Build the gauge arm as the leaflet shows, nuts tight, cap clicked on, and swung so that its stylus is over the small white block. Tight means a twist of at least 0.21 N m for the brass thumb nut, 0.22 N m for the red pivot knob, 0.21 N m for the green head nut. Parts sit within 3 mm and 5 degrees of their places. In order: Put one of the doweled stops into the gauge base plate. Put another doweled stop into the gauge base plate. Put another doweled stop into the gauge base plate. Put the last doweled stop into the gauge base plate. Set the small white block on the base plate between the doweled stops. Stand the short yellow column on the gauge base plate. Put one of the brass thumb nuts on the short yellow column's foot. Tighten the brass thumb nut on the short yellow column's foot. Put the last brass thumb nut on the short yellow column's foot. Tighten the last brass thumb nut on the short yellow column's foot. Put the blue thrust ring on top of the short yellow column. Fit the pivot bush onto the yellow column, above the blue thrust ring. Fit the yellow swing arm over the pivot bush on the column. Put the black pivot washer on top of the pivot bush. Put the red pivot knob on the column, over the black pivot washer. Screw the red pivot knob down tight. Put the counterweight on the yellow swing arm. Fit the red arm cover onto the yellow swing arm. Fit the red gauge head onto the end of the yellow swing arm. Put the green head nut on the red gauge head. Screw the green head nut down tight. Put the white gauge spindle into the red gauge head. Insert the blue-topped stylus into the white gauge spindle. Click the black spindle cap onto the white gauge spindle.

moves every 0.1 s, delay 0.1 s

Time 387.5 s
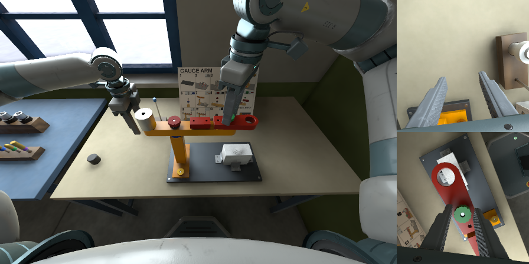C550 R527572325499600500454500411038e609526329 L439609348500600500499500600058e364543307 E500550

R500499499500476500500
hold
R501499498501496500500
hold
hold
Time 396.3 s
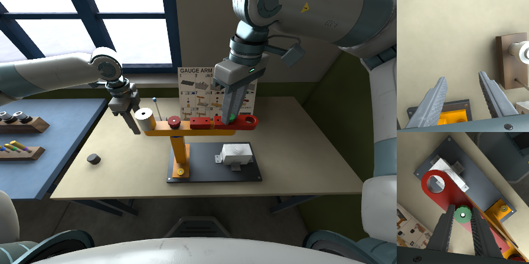C550 R527573325500600500417500444029e610522328 L439609348500600500499500600058e364543307 E500550

R501499499500566500500
R501499499500573500500e505474488
R501499499500577500500
R501499499500578500500
R501499499500579500500e501474487
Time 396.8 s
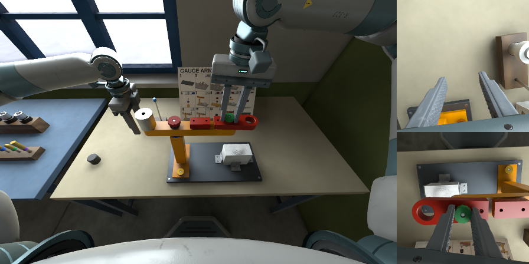C550 R527573325500600500407500537029e611513324 L439609348500600500499500600058e364543307 E500550

R501499499500578500500
R501499499500579500500e500472486
R501499499500578500500
R501499499500579500500
R501499499500578500500e497473485
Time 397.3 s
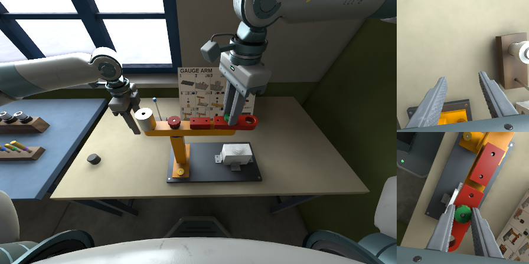C550 R527573325500600500489500599029e612502318 L439609348500600500499500600058e364543307 E500550

R501499499500579500500
R501499499500578500500
R501499499500579500500e493471482
R501499499500579500500
R501499499501579500500
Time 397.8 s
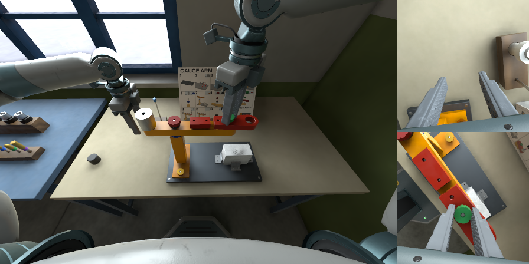C550 R527573325500600500582500557029e610491311 L439609348500600500499500600058e364543307 E500550

R501499499501576500500e488469481
R501499499501562500500
R501499499500547500500
R501499499500534500500
R501499499500528500500
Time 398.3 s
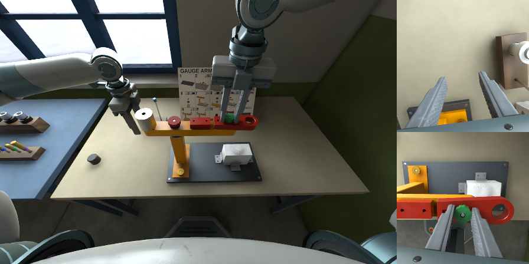C550 R527573325500600500598500479030e606482305 L439609348500600500499500600058e364543307 E500550

R501499499500495500500
hold
hold
hold
hold
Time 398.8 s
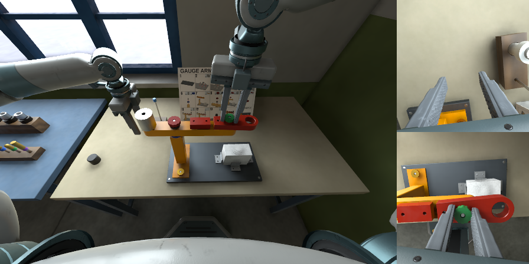C550 R527573325500600500598500483029e607482306 L439609348500600500499500600058e364543307 E500550

R501500498500503500500
R501500498500508500500
R501500498500512500500
R501499499500514500500e496493496
R501499499500511500500
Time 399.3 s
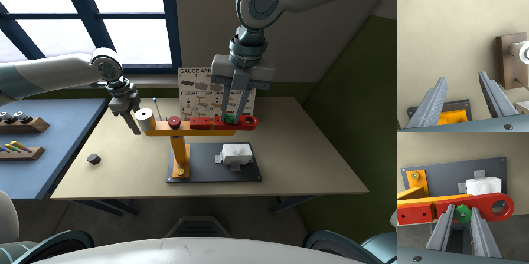C550 R527573325500600500597500476029e607482305 L439609348500600500499500600058e364543307 E500550

hold
hold
hold
hold
R501499499500501500515
R501499499500501500512
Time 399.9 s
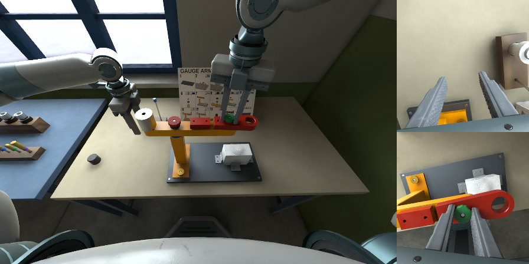C550 R527573325500600500595500469029e606480304 L439609348500600500499500600058e364543307 E500550

hold
hold
hold
hold
R501500499500504500460
R501500499500508500500
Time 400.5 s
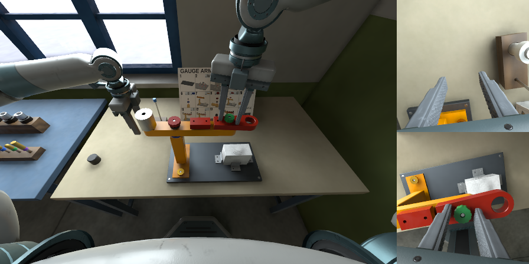C550 R527573325500600500595500468041e606480304 L439609348500600500499500600058e364543307 E500550

R501500499500512500500
R501500499500513500500
R501500499501511500500
hold
hold
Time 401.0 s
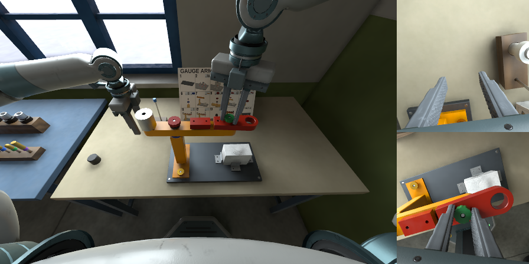C550 R527573325500600500590500456029e605478303 L439609348500600500499500600058e364543307 E500550

hold
hold
R501500499500501500514
R501500499500501500512
hold
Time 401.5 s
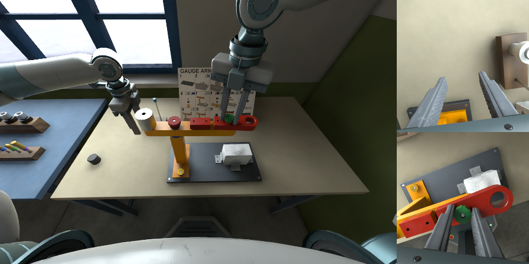C550 R527574325500600500589500454043e605478303 L439609348500600500499500600058e364543307 E500550

hold
hold
hold
R501499499500504500460
R501499499500508500500
R501499499500512500500
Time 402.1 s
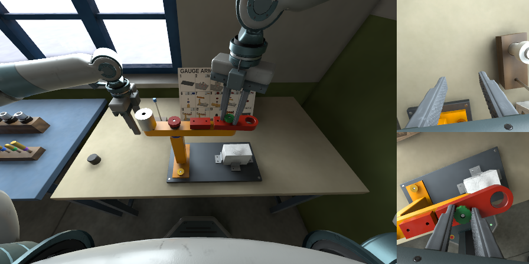C550 R527574325500600500588500452029e604478303 L439609348500600500499500600058e364543307 E500550

R501499499500513500500
R500499499500511500500
hold
hold
hold
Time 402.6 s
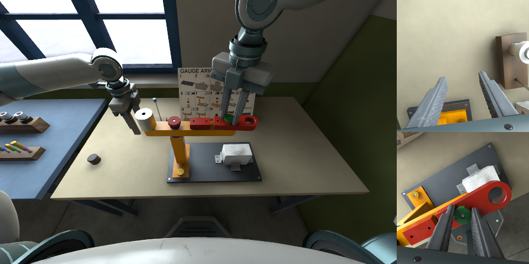C550 R527574325500600500581500441029e603477302 L439609348500600500499500600058e364543307 E500550

hold
R501499499500501500515
R501499499500501500512
hold
hold
